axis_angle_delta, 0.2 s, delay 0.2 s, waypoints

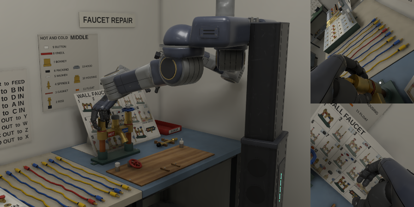R 491 -304 1092, 0 0 -100, 100 -5 0, 30, tips 15 24 124, 24 69 126, 6 69 125, -10 40 66, -21 39 60. L 560 -9 975, 0 0 -100, -21 -98 0, 26, tips 14 -26 124, 24 -66 125, 6 -68 125, -10 -43 55, -22 -42 50. Base. Camera -394 1159 1380, 50 -84 -20, -86 -51 0

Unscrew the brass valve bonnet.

right position: 0.0 0.1 0.0; rotation: -0.56 -0.01 0.83 0.6; gripper: 3.1; thumb: 0.0 0.0 0.0; index: 0.0 0.0 0.0; middle: 0.0 0.0 0.0; ring: 0.0 -0.1 0.0; little: 0.0 0.0 0.0
left position: -0.2 0.3 0.0; rotation: 0.01 0.00 1.00 15.0; gripper: 1.0; thumb: 0.5 -4.3 -2.1; index: -0.3 1.9 -0.8; middle: -0.1 2.2 -1.0; ring: 0.0 0.0 0.0; little: 0.0 0.0 0.0
base: 0.0 0.0 0.0
